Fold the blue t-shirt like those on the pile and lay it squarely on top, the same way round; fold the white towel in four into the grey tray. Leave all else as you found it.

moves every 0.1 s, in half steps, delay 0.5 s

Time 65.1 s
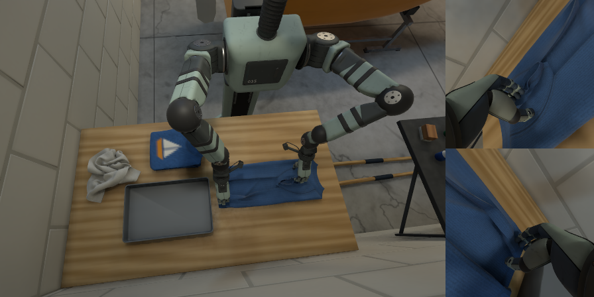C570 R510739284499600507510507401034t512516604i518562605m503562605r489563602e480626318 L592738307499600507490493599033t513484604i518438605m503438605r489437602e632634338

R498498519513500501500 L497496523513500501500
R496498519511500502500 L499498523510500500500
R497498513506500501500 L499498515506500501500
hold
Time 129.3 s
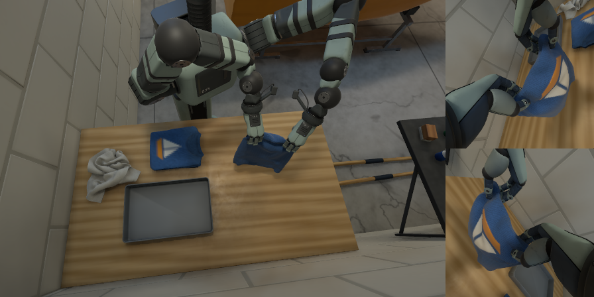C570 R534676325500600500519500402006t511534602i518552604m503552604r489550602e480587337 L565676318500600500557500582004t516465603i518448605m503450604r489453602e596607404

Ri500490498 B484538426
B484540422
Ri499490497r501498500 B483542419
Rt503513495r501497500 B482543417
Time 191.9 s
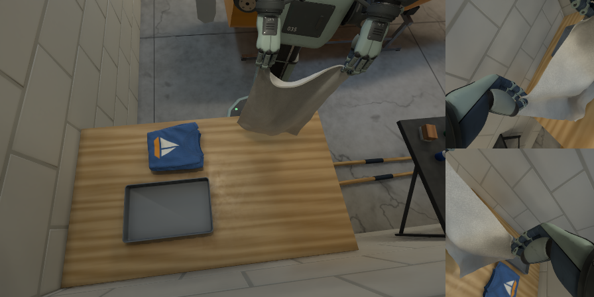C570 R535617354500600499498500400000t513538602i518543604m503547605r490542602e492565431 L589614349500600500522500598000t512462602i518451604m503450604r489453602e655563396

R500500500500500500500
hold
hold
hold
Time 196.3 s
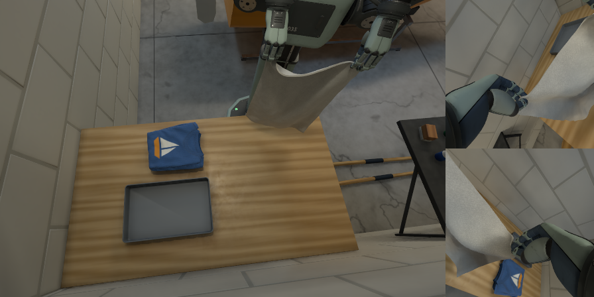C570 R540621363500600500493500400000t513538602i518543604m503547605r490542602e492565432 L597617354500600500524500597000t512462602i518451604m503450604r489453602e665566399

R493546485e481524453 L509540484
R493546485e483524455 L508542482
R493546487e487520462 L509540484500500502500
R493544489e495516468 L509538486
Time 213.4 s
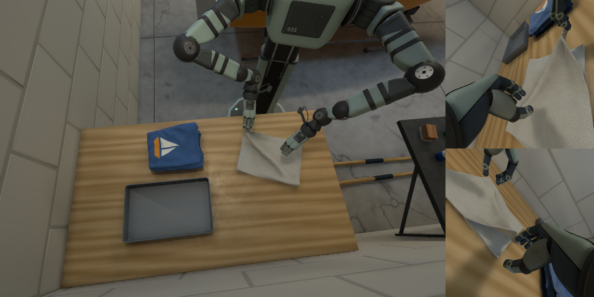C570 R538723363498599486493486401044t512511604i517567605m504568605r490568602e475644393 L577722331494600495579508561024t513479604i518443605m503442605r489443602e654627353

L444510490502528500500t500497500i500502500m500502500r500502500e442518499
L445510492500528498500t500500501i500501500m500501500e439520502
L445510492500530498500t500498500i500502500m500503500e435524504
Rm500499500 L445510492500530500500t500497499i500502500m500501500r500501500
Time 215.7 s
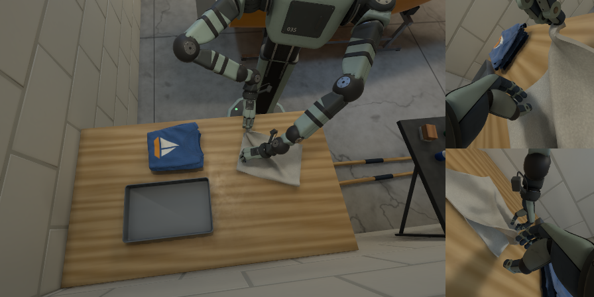C570 R538723363498599486493486401044t512511604i518568605m504567605r490568602e476644392 L538738326496600500600504502013t513474604i518448606m503447605r489447602e610647357

L502502502
L503506503
Ri500500501 L503508503
Ri500500501 L502508502
L502506502
L503506503
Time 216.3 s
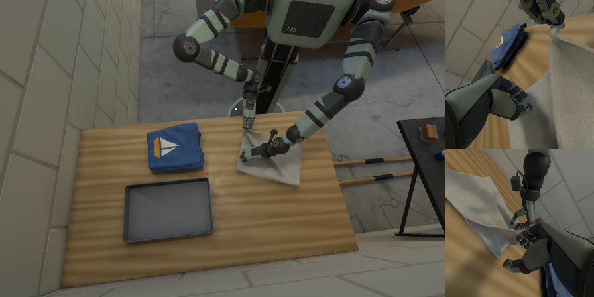C570 R538723363498599486493486401044t512511604i518568605m503567605r490568602e476644392 L538738325496600500600504502013t513474604i518448606m503447605r489447602e610647357

L502506502
L500506502
L501508504
L503506503
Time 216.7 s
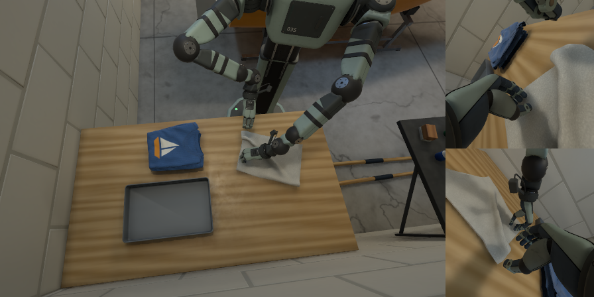C570 R538723363498599486493486401044t512511604i518568605m503567605r490568602e476644392 L539740325496600500600504502013t513474604i518448606m503447605r489447602e610649358

L502496502
L503496503t500499501i500499500
hold
hold
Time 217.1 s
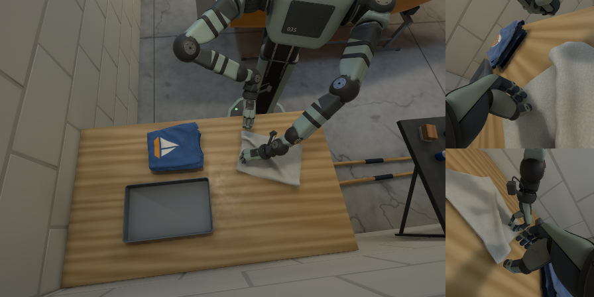C570 R538723363498599486493486401044t512511604i518568605m503567605r490568602e476644392 L538742325496600500600504502013t513474604i518448606m503447605r489447602e609651358

hold
Li500499500
L502500502
L503500497t500500499
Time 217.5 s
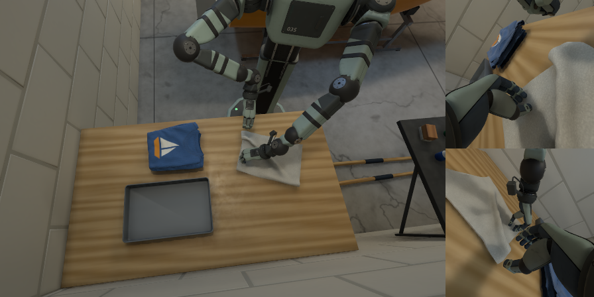C570 R538723363498599486493486401044t512511604i518568605m503567605r490568602e476644392 L538742326496600500600504502013t513474605i518448605m503448605r489447602e609651359

L504500491500498500500
L505500487500496500500
L505500485
L503500485500498500500t499501500
L503500487500496500500m500501500
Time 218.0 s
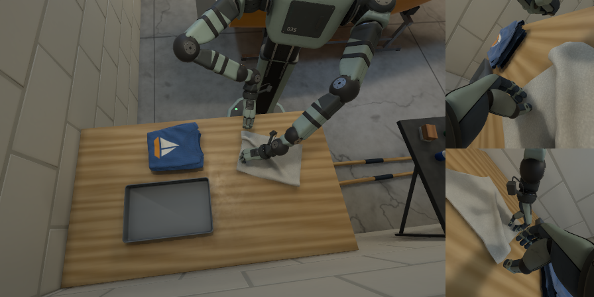C570 R538723363498599486493486401044t512511604i518568605m503567605r490568602e476644392 L538742325496600500600504502013t513473605i518448605m503447605r489447602e609651358

L503500487
L505500487498496500500
L505500487m500500501
L505500487500496500500t499501501
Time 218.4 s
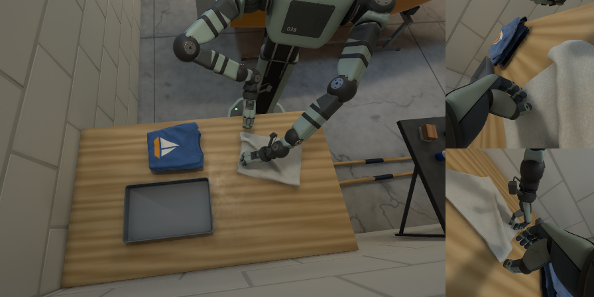C570 R538723364498599486493486401044t512511604i518568605m503567605r490568602e476644392 L539742322497600500600503504013t513473604i518448605m503447605r489447602e608652359

L505500487
L503500487500498500500
L505500493
hold
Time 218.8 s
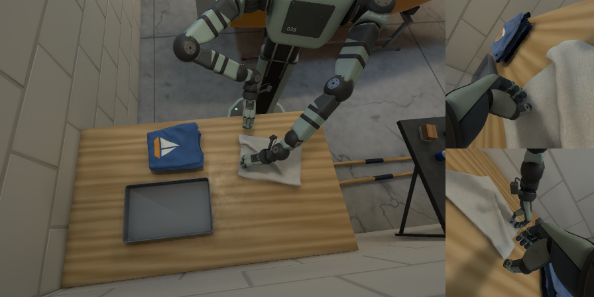C570 R538723364498599486493486401044t512511604i518568605m503567605r490568602e476644392 L539742319496600500600504506013t513473604i518448605m503448605r489447602e606654361

hold
R522504505499492494500r500499500 L509496504500496500500t498502500i500499500m500498500r500499500
R510504500497488497500i500499500 L512490506498494500500
R490502490494490501500 L515484505498492502500t499503500i500498500m499498500
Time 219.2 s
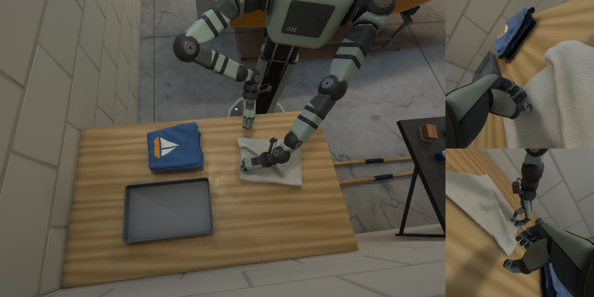C570 R538723364498599486493486401044t512511604i518568605m503567605r490568602e476644392 L539742316496600500600504508013t513474605i518448605m504448606r489447602e603658364

R485506497496490501500 L513480505500492502500i500499500m500499500
R479496490495490503500 L510480508500494502500t501500500
R482492492495494503500e569474480 L508486508i500501500
R489494498e486510503 L501494506
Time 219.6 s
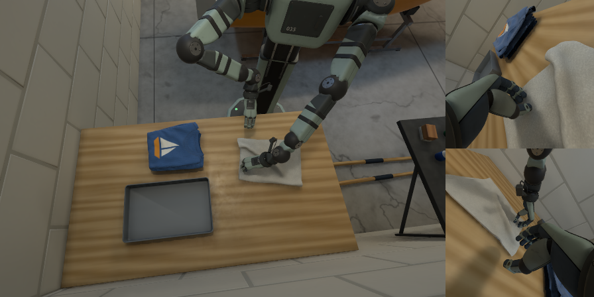C570 R540724364501599485497485401044t512511604i518568605m503567605r490568602e480640387 L539741316497600500599503510014t512474605i518447605m503448606r489447602e604657363

Re443524511
Re434528515
Re433532519
Re432536524
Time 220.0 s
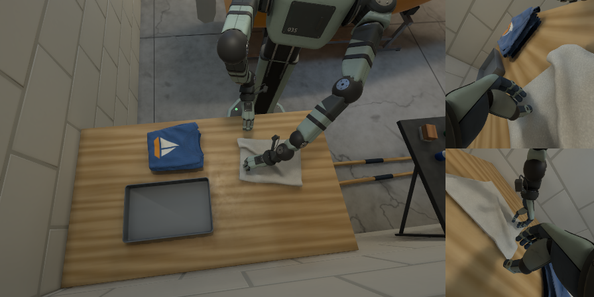C570 R537723361501598481504481402044t512511604i518567605m503567605r490567602e512619370 L542738316495600499599505515017t512476605i518446605m503446606r489446602e611650358

Re433538530
Rt500501500m501499500e434540534 L505496503i500499500
R493500495496490499500 L509486504498494500500t500501500r500499500
R484500485489478498500i500499500r500499500e507506496 L518470506498488502500t500500499
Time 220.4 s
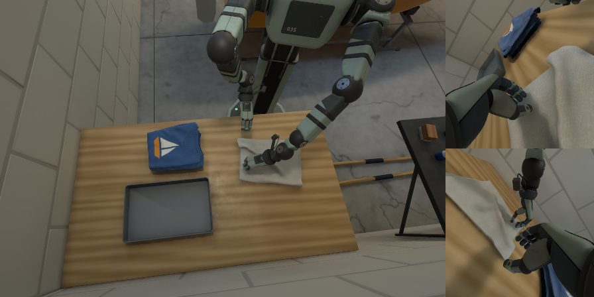C570 R536723361501598481504481402044t512511604i518567605m503567605r490567602e506622371 L541738317496600499599505515016t512475605i518447605m503446606r489446602e611650357

R483500479485472497500t501503500i500498500 L527462508499484504500t500502500i500498500m500498500r500498500
R481500478485472497500t500501500i500499500 L527462510499482504500t501500500i500499500m500499500r500499500
R479500478485470497500t500503500i500498500m500499500r500499500 L525462511499482504500t500503500i500498500m500497499r500498500e546468485
R479500478485470497500t500500501i500499500 L523460511499484504500t500501500i500499500m500499500r500499500e542470488
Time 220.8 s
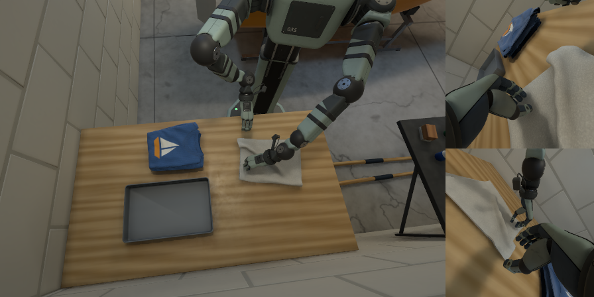C570 R536723360501598481504481402043t512512604i518567605m503567605r490567602e492630377 L542738317495600499599505515016t512475605i518447605m503446606r489446602e611649357

R484504483487474497500t501500500 L540468513499480504500t500503500i500497500m500497500r500497500e557474491
R491508486491478496500t500499500m500499500 L559474515497474505500t500501500i500499500m500499500r500499500
R495512489493480495500 L572478518495472505500t500503500i500497500m500497500r500497500
R495514489492482494500r500499500e488518509 L572478520495472507500t500501500i500499500m500499500r500499500
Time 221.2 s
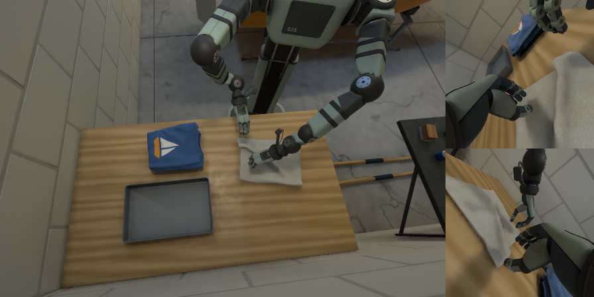C570 R532723355508596472524471407040t512513604i517566606m504567605r490567602e492631377 L546731318493600497596507527018t513476605i518445605m503445606r489445602e620641353

R493514489490482494500t500501500e486524511 L572480520495472507500t500503500i500497500m500497500r500497500
R493514489490480494500e483522514 L572480518495472505500t500501500i500499500m500499500r500499500
R493514489493480495500e487524513 L570480517495472505500t500504500i500497500m500497500r500497500
R493514489493482495500i500499500 L570480519497472505500t500501500i500499500m500499500r500499500
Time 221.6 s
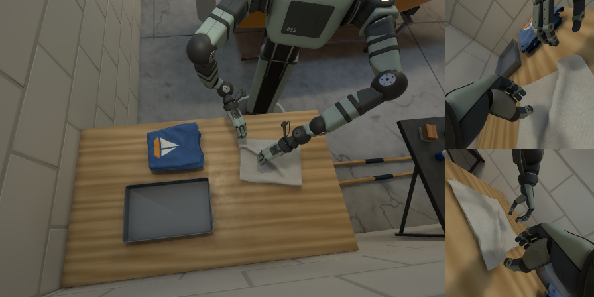C570 R529725351516593467539463416039t513513605i517565606m504566605r490566602e489632379 L556724321490599494590511542023t513478605i518443605m503443605r489443602e633634351

R493514489493482495500m500499500e494528510 L572480520497470507500t500504500i500497500m500497500r500497500
R493512487490480494500e489528515 L572480518495470507500t500501500i500499500m500499500r500499500
R493512487490480494500e488528517 L572480518495472505500t500504500i500497500m500497500r500497500
R491514490493482495500 L570482519495472505500
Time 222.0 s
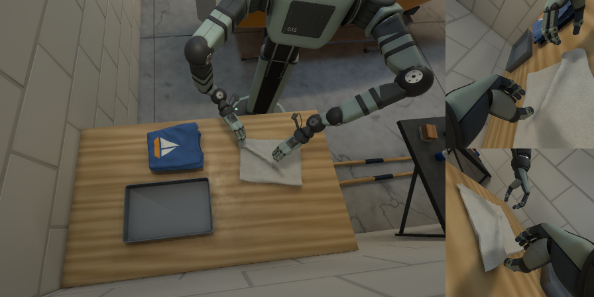C570 R528728348525590464549456425039t513514605i517565606m504565605r490565602e486636381 L571720324487598488578517559027t512480604i518441605m503440605r489440602e649631352

R494528493495488497500 L563488527492474508500i500498500
R500544498 L556496537489476507500
R502536502 L537500528493484504500e532534523
L517502512e515520511
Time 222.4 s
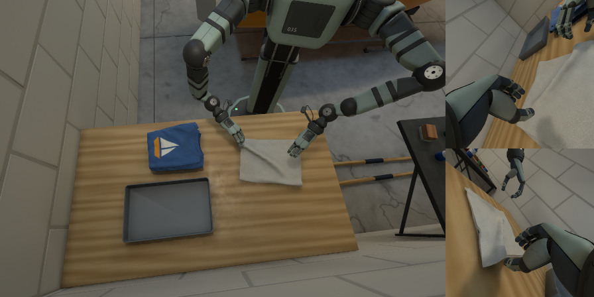C570 R526731345534587463558450435038t513514605i517564606m504564605r490565602e484642384 L586716328486597482563523575032t512483604i518438605m503438605r489438603e663629356

L503500503e502506502
Le498498498
hold
hold
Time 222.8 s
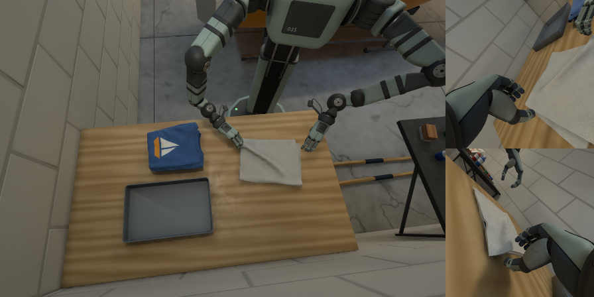C570 R525738344538585463561447441038t513514605i517564606m504564605r490565602e484650386 L598714334486595474547530583037t512486604i518436605m503436605r489436603e675632363

R500498502
R500498500 L498500502
hold
L498500502
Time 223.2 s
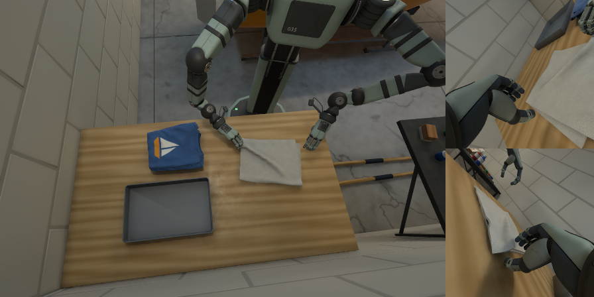C570 R525739344538585463561447441038t513514605i517564606m504564605r490565602e485652387 L599714334485595473546531583037t512486604i518436605m503436605r489436603e677635365

hold
hold
R505498497
R509498494
R510498491
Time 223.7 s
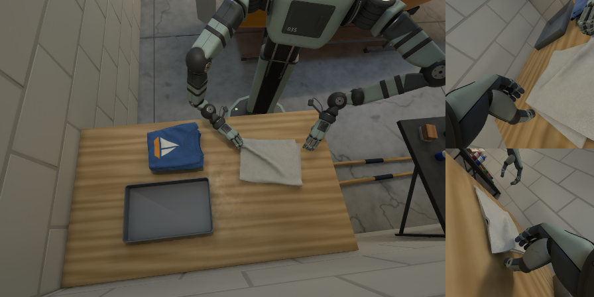C570 R525739343538585463561447441038t513514605i517564606m504564605r490565602e485652387 L599714334485595473546531583037t512486604i518436605m503436605r489436603e677635364

R510496491
R510496490
R510498491
R515498494
R520498497
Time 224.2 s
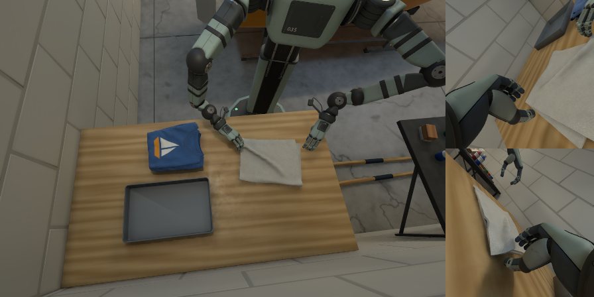C570 R526739342538585463561447441038t513514605i517564606m504564605r490565602e486652386 L599714334485595473546531583037t512486604i518436605m503436605r489436603e677635364

R520496497
R520498497
R520498497
R518498500
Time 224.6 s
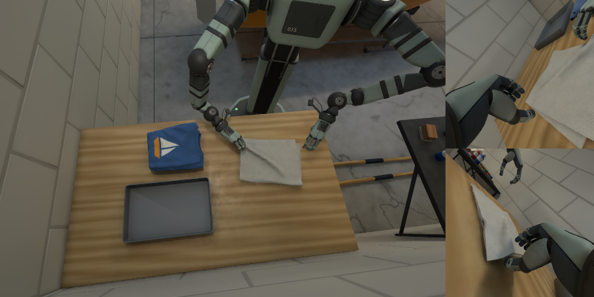C570 R528739340538585463561447441038t513514605i517564606m504564605r490565602e487652385 L599714334485595473546531583037t512486604i518436605m503436605r489436603e677635364

R512498499
R504498501
hold
hold
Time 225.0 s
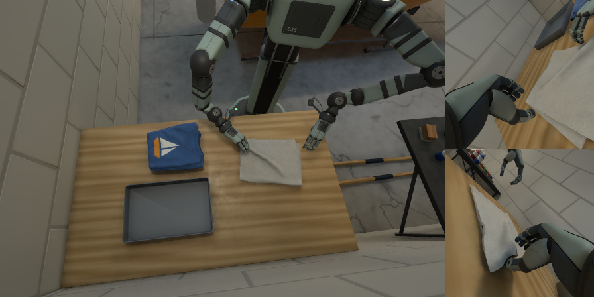C570 R533739339538585463561447441038t513514605i517564606m504564605r490565602e489652384 L599714334485595473546531583037t512486604i518436605m503436605r489436603e677635364

R499500504t500501500i500499500r500497500
Rt500505499i500496499m500499500r500493500
R499500504t500501500i500498500r500499500
R499500504t500504500i500495500m500496500r500497500
Rt500504500m500495500r500498500
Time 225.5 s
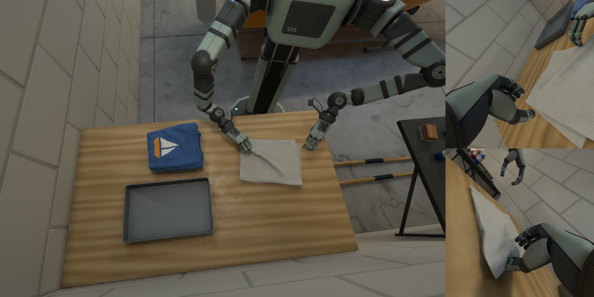C570 R535739338538585463561447441038t513514605i517564606m504564605r490565602e490652383 L599714334485595473546531583037t512486604i518436605m503436605r489436603e677635364

R499500504500498498500i500495500r500495500
R499500504t500504500m500495500
R499502504500500500500t500502500m499500500r500496500
Rt500509498i500495498m500498499r500495500
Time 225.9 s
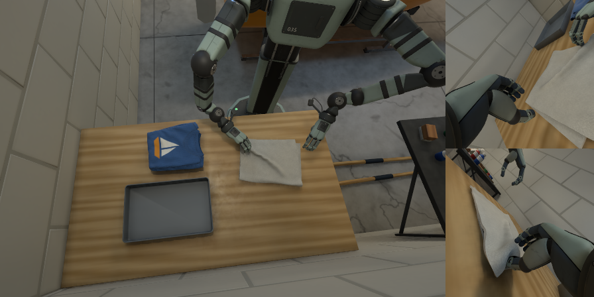C570 R535739339538585463561447441034t513516604i517562605m504563605r490561602e490652383 L599714334485595473546531583037t512486604i518436605m503436605r489436603e677635364

R501500504t501515496i500491498m500496499r500495500
R501500504t501515496i500491498
R499500504
R499500504t500506498i500495499m500496499r500497500
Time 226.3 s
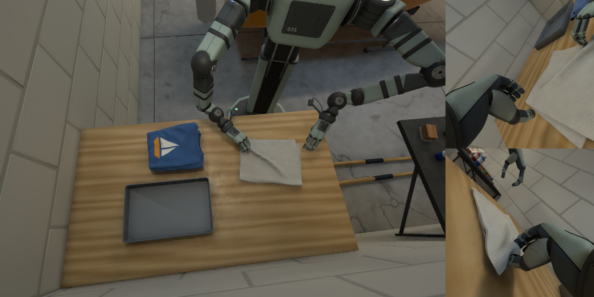C570 R534739339539585463561447442024t513521604i517557605m504558605r490557602e490653383 L599714334485595473546531583037t512486604i518436605m503436605r489436603e677635364

R499500504t500506499i500495499
R499500504t500506498m500497499r500497500
R499500504t500507498i500494498m500497500r500497500
R499500504i499493498m500497500r500497500
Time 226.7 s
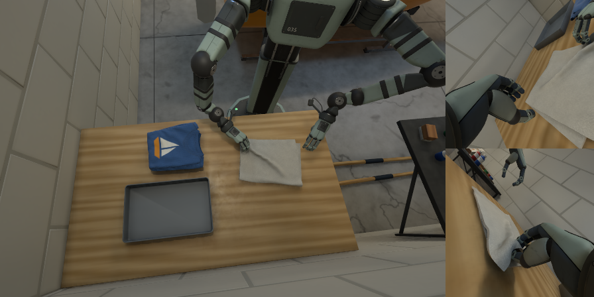C570 R534740340539585463561447441005t514534601i517549604m504554604r490552602e490653383 L599714334485595473546531583037t512486604i518436605m503436605r489436603e677635364

R501500504t501507497
R501500504t501508497i499492498m500498500r500498500
Rm500498500
Rt501509497
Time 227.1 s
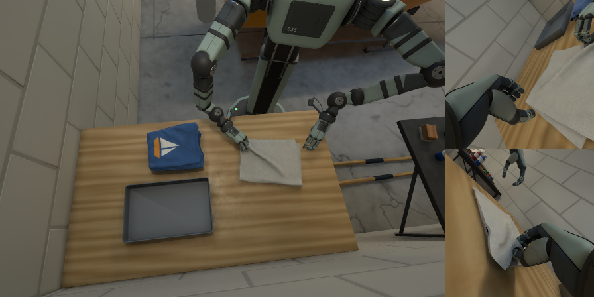C570 R534740340539585463561447441003t514535602i518549604m504551603r490549603e490653384 L599714334485595473546531583037t512486604i518436605m503436605r489436603e677635364

Ri500491497m500497499r500498500
Rt501510496
Rm500497499
Rt501511496
hold
R500496502r500499500
R502480498500502502500i500490497m500497499
R505464495503504503500
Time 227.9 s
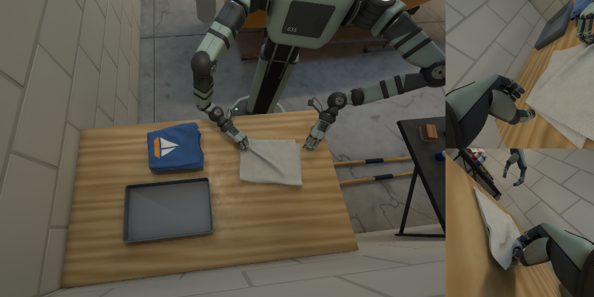C570 R534740341539585463561447441001t514534602i517548605m504548604r490544603e490654384 L599714334485595473546531583037t512486604i518436605m503436605r489436603e677635364

R506454492505504505500
R506454492505504505500t501512495i499490496m500497499r500499500
R506454492505504505500
R506454490505506505500
R509454488505506505500m500497499
R511456485505506505500
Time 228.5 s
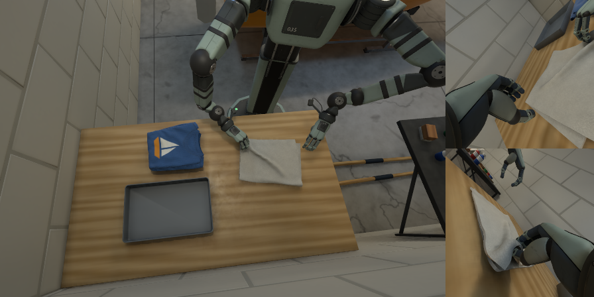C570 R534736340537585463561448440000t514534603i518547605m503547604r490543603e489649382 L599714334485595473546531583037t512486604i518436605m503436605r489436603e677635364

R513456485505506505500i499490496
R513456485505506505500
R511456483505506505500
R511456483505506505500
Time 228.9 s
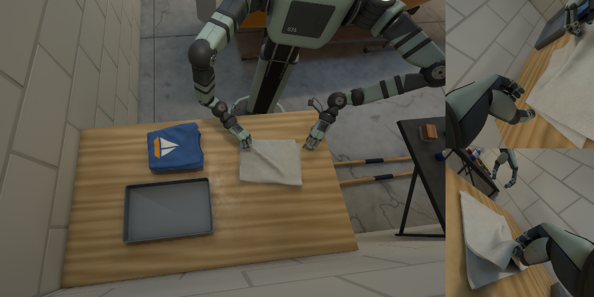C570 R536727338533588466560453436000t514534603i518547605m503547604r490543603e489636379 L599714334485595473546531583037t512486604i518436605m503436605r489436603e677635364

R512456483505506505500
R512456483505506505500
R512456483505506505500
R511458485505506505500
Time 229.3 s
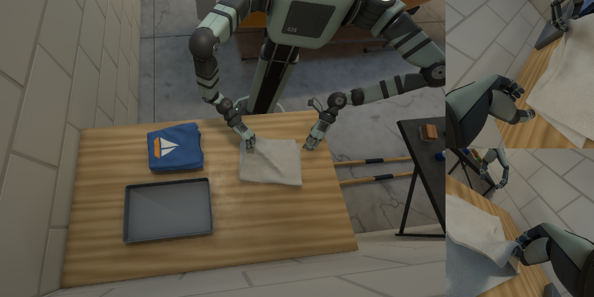C570 R538718334528590468559457431000t514534603i518547605m503547604r490542603e492624377 L599714334485595473546531583037t512486604i518436605m503436605r489436603e677635364

R506474492505504503500
R502490500
hold
hold
